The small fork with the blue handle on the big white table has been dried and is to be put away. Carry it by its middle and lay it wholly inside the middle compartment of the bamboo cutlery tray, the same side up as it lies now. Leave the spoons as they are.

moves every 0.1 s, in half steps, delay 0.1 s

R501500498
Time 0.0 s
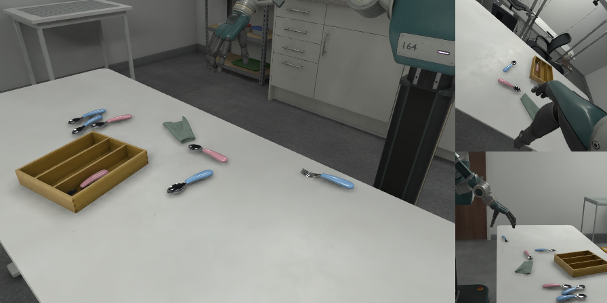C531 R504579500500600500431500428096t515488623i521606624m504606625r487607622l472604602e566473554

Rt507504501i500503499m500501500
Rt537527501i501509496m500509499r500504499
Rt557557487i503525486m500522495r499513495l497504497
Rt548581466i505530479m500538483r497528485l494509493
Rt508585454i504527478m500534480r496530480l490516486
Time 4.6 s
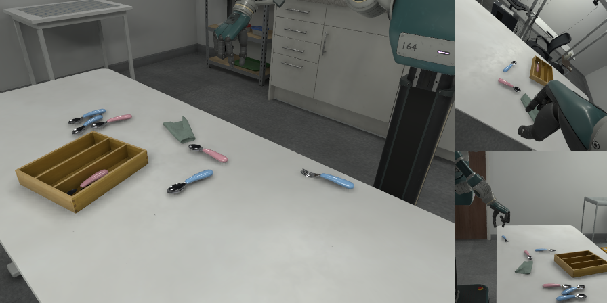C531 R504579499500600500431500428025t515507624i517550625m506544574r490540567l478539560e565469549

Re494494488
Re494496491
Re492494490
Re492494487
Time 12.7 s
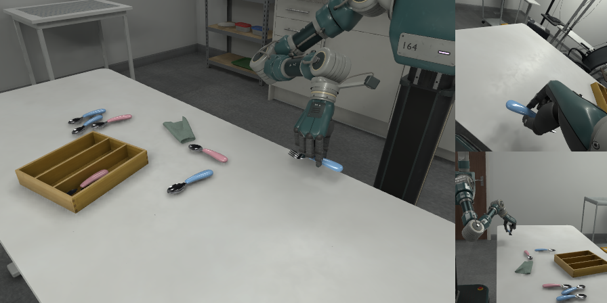C531 R554613429516599496440506420007t515528624i516557627m506544574r490540567l478539560e534585527

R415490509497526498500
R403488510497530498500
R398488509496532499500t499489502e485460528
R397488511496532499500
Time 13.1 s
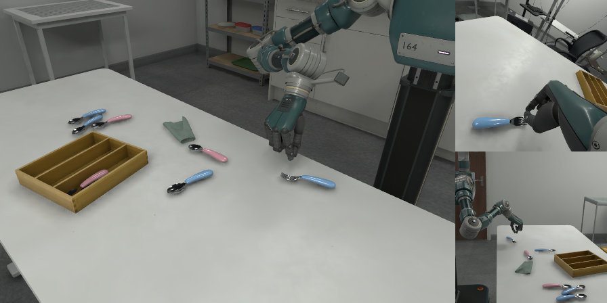C531 R534611431516598490425505434000t516534622i517550625m506544574r490540567l478539560e531578533

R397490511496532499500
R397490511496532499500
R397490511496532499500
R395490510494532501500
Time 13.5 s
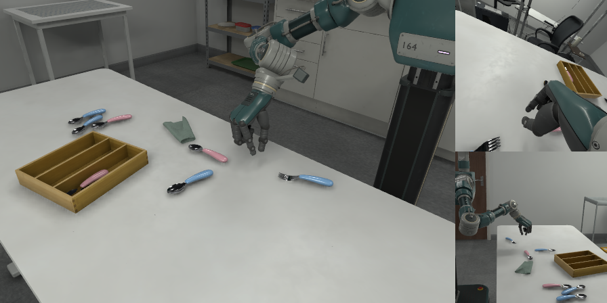C531 R512610433514598483412505453007t515525624i517550625m506544574r490540567l478539560e530573536

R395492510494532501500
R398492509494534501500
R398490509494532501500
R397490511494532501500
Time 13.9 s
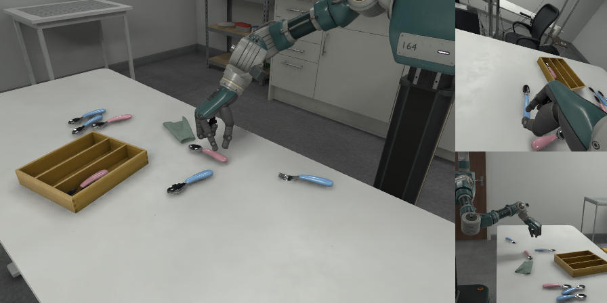C531 R489609435510597477403504475007t515525624i517550625m506544574r490540567l478539560e528573533

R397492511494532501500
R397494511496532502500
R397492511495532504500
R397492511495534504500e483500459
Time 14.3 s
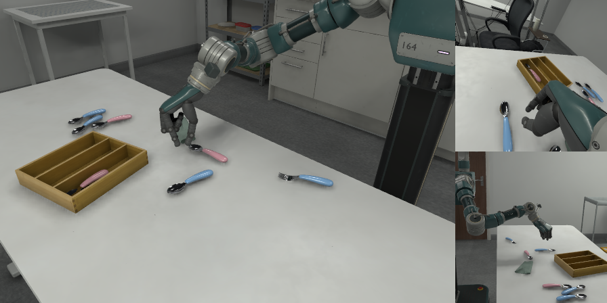C531 R467608437504596472400503497007t515525624i517550625m506544574r490540567l478539560e526575526

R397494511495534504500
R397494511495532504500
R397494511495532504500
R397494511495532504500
